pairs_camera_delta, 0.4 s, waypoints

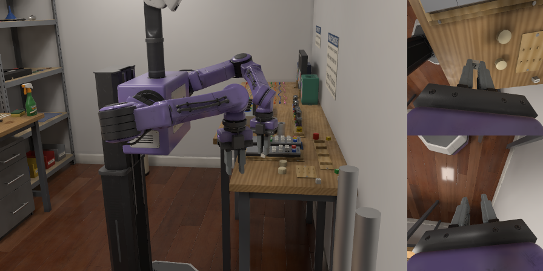R 93 99 1220, 3 96 29, 98 -8 17, 28. L 230 58 1580, 3 96 28, 87 11 -48, 15. Base. Camera 589, -3 -96 -29

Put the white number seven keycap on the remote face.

R: position x=+0 y=+0 z=+0 | L: position x=+30 y=-29 z=+67 rotation rx=-1.7 ry=-54.4 rz=-16.0 grip=-14 | base forward=+0 left=+0 turn_left=+0.0
